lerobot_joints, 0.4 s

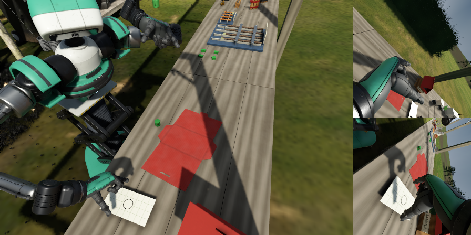R joints 80 82 -70 96 128 -64 -109, 523 -345 887, 49 9 -87, -19 98 0, 70, tips 15 -11 123, 15 104 124, 6 44 74, -10 41 66, -21 39 59. L joints 89 44 -35 140 49 -98 153, 459 68 1216, 60 -78 -17, -73 -63 29, 72, tips 15 12 123, 16 -105 124, 6 -44 74, -10 -41 66, -22 -39 60. Torso joints 180. Base. Camera 840 -454 1537, -36 57 -74, 86 51 -3
{"right_j1.pos": 79.6, "right_j2.pos": 82.4, "right_j3.pos": -70.0, "right_j4.pos": 95.6, "right_j5.pos": 127.9, "right_j6.pos": -63.8, "right_j7.pos": -108.6, "right_grip.pos": 72, "right_thumb_x.pos": 15.0, "right_thumb_y.pos": -10.8, "right_thumb_z.pos": 123.5, "right_index_x.pos": 15.4, "right_index_y.pos": 103.9, "right_index_z.pos": 124.4, "right_middle_x.pos": 6.3, "right_middle_y.pos": 43.6, "right_middle_z.pos": 74.1, "right_ring_x.pos": -9.9, "right_ring_y.pos": 40.5, "right_ring_z.pos": 66.2, "right_little_x.pos": -21.0, "right_little_y.pos": 39.5, "right_little_z.pos": 59.4, "left_j1.pos": 88.6, "left_j2.pos": 44.3, "left_j3.pos": -35.1, "left_j4.pos": 140.4, "left_j5.pos": 48.9, "left_j6.pos": -97.8, "left_j7.pos": 153.1, "left_grip.pos": 75, "left_thumb_x.pos": 15.1, "left_thumb_y.pos": 12.3, "left_thumb_z.pos": 123.0, "left_index_x.pos": 15.6, "left_index_y.pos": -105.5, "left_index_z.pos": 123.8, "left_middle_x.pos": 6.1, "left_middle_y.pos": -43.5, "left_middle_z.pos": 74.2, "left_ring_x.pos": -10.2, "left_ring_y.pos": -40.5, "left_ring_z.pos": 65.8, "left_little_x.pos": -21.6, "left_little_y.pos": -39.0, "left_little_z.pos": 59.7, "t1.pos": 179.7, "forward.pos": 0.0, "left.pos": 0.0, "turn_left.pos": 0.0}

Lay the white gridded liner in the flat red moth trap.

{"right_j1.pos": 78.7, "right_j2.pos": 80.6, "right_j3.pos": -70.3, "right_j4.pos": 93.7, "right_j5.pos": 127.4, "right_j6.pos": -63.1, "right_j7.pos": -109.6, "right_grip.pos": 72, "right_thumb_x.pos": 15.4, "right_thumb_y.pos": -10.1, "right_thumb_z.pos": 123.6, "right_index_x.pos": 15.4, "right_index_y.pos": 103.1, "right_index_z.pos": 124.5, "right_middle_x.pos": 6.3, "right_middle_y.pos": 43.7, "right_middle_z.pos": 74.2, "right_ring_x.pos": -9.9, "right_ring_y.pos": 40.5, "right_ring_z.pos": 66.3, "right_little_x.pos": -21.5, "right_little_y.pos": 39.3, "right_little_z.pos": 59.2, "left_j1.pos": 88.6, "left_j2.pos": 44.3, "left_j3.pos": -35.2, "left_j4.pos": 140.4, "left_j5.pos": 48.8, "left_j6.pos": -97.7, "left_j7.pos": 153.1, "left_grip.pos": 75, "left_thumb_x.pos": 15.0, "left_thumb_y.pos": 11.9, "left_thumb_z.pos": 123.1, "left_index_x.pos": 15.7, "left_index_y.pos": -105.6, "left_index_z.pos": 124.2, "left_middle_x.pos": 6.6, "left_middle_y.pos": -43.2, "left_middle_z.pos": 74.9, "left_ring_x.pos": -10.2, "left_ring_y.pos": -39.9, "left_ring_z.pos": 66.0, "left_little_x.pos": -20.8, "left_little_y.pos": -39.5, "left_little_z.pos": 59.4, "t1.pos": 179.7, "forward.pos": 0.1, "left.pos": -0.1, "turn_left.pos": 0.0}
